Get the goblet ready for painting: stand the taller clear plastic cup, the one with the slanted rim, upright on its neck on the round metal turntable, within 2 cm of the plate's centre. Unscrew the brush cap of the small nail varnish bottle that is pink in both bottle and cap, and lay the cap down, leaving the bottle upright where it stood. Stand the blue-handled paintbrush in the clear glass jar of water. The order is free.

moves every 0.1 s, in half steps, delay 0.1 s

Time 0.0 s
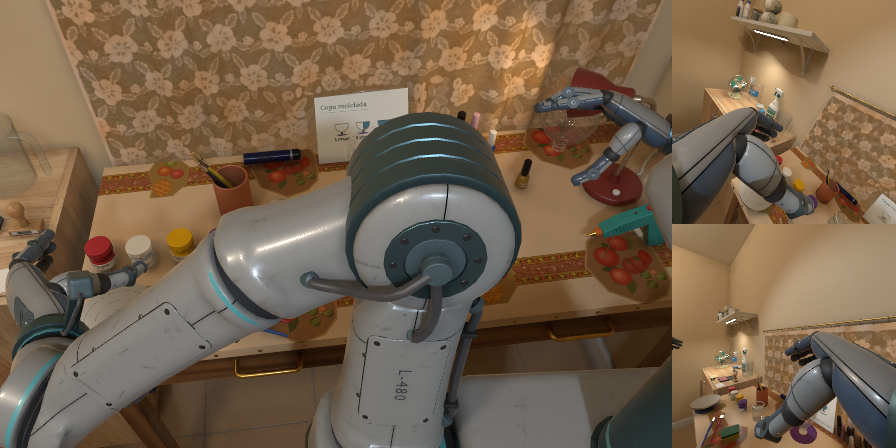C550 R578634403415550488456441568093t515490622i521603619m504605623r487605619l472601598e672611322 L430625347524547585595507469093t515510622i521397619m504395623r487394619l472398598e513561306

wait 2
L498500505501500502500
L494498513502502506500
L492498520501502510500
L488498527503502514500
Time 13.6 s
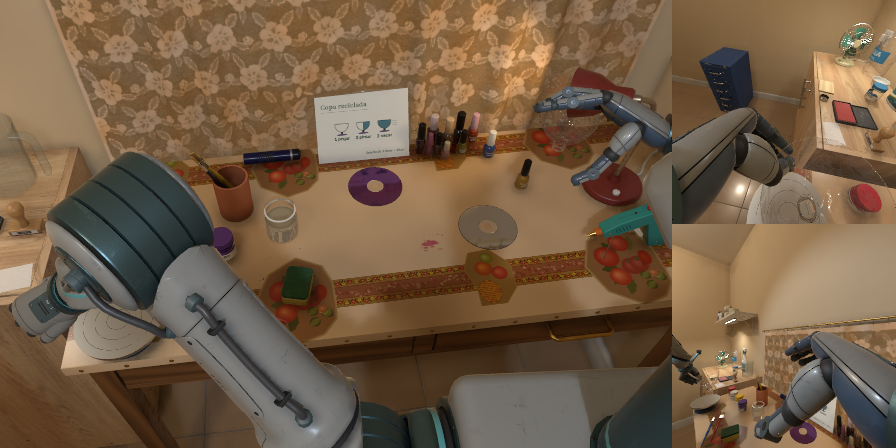C550 R578634403415551488456442568093t515490622i521603619m504605623r487605619l472601598e672611322 L389683370477576561581481555000t515459621i521443622m502450623r488450620l473448607e463578316

hold
L502500499500498500500
hold
hold
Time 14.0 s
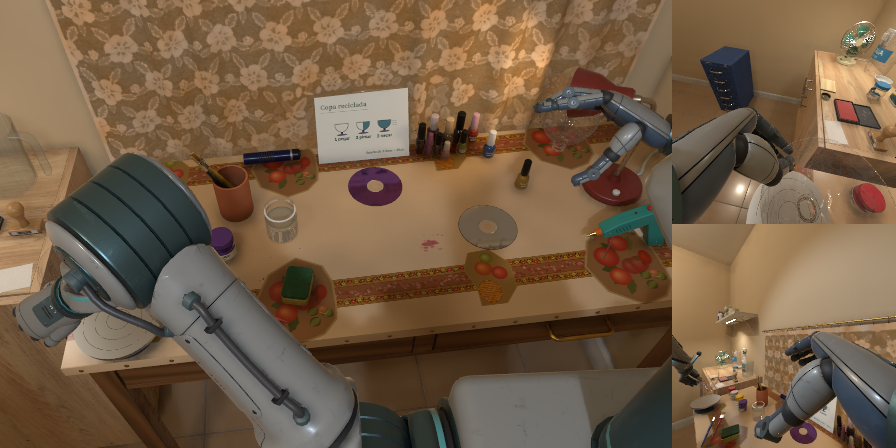C550 R578634403415550488456441568093t515490622i521603619m504605623r487605619l472601598e672611322 L390685370476576561581481555000t515459621i521443622m502450623r488450620l473448607e462579317

L507508496494500502500t499490496
L516516492489500504500
L520520491484500503500
L520522491484500503500
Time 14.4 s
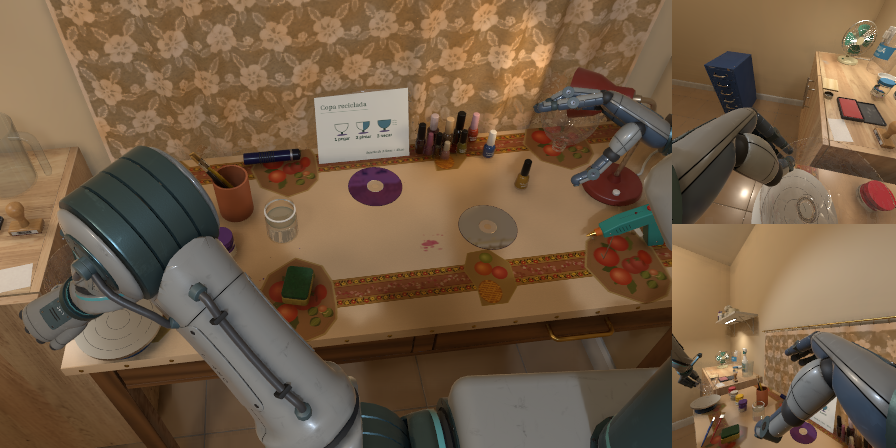C550 R578634403415551488456441568093t515490622i521603619m504605623r487605619l472601598e672611322 L392687368475578557581485556000t515459621i521443622m502450623r488450620l473448607e464579319

L515520495490500501500
L507516496494500500500
L501514497
L500514500
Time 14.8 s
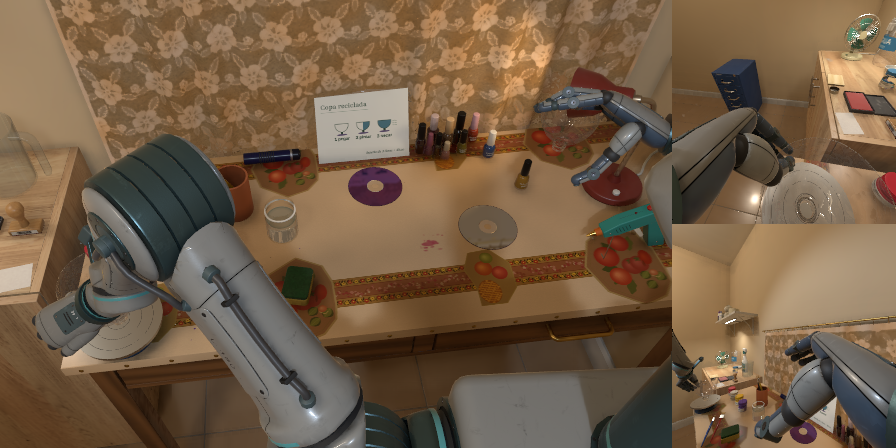C550 R578634403415550488456441568093t515490622i521603619m504605623r487605619l472601598e672611322 L394691367474582551581490557000t515459621i521443622m502450623r488450620l473448607e466580324

hold
hold
hold
Lt498491496
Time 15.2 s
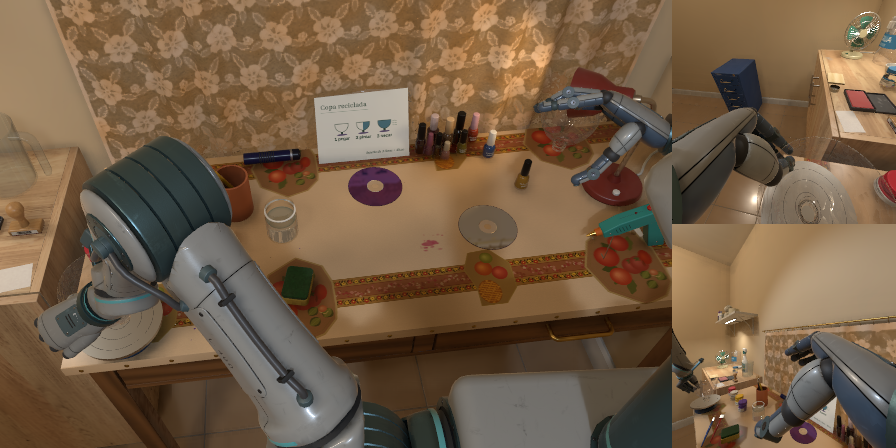C550 R578634403415550488456441568093t515490622i521603619m504605623r487605619l472601598e672611322 L394693367474582551582490557000t515459621i521443622m502450623r488450620l473448607e465582325

Lt498493497i500503499m502506496
Lt500498499i500501500m501502499
Lt500501500i500499500m500499500r500499500l500499500
Lt500503500i500497501m499497500r500496500l500497501
Lt500505500i500495501m499495500r500494500l500495501
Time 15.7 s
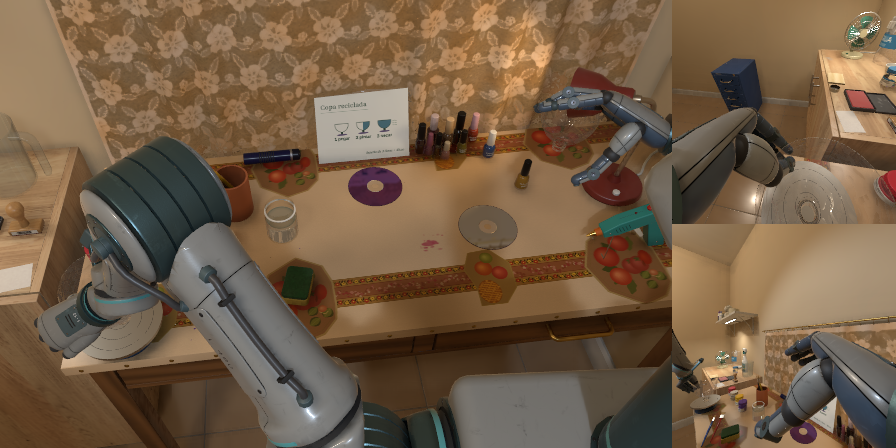C550 R578634403415550488456441568093t515490622i521603619m504605623r487605619l472601598e672611322 L394693367474582551581490557000t515460621i521442622m503448623r488449620l473447607e465582325

Lt500516500i500486501m499482500r500483501l500483501
Lt500513500i500490500m500487500r499486500
Li500494500m502490500r500491500l500490500
Lm502496500r500495499l500495500
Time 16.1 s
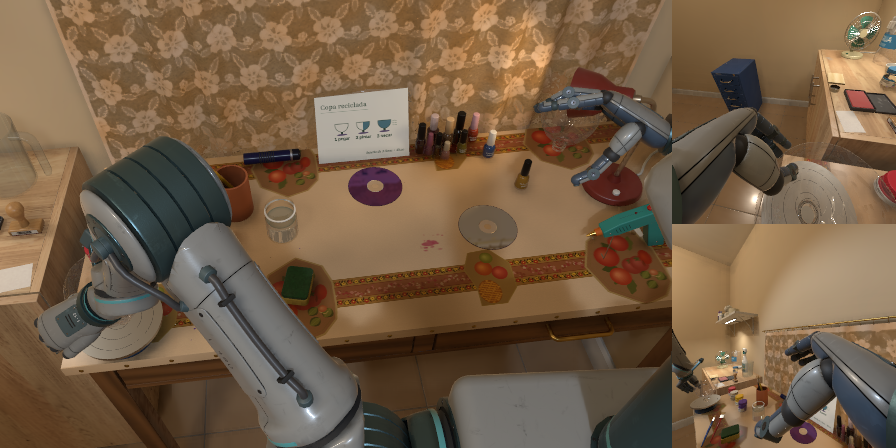C550 R578634403415550488456441568093t515490622i521603619m504605623r487605619l472601598e672611322 L394693367474582551581490557025t515473622i521431623m501434623r487435620l473433608e465582325

hold
Lt500500501
hold
hold
